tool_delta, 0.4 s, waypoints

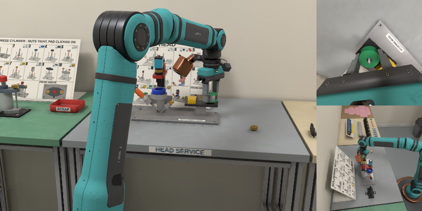R 202 387 1416, 1 100 0, -70 0 -72, 49. Camera 468, 0 28 96, 100 0 0

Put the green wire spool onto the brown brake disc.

R500500501500500500515
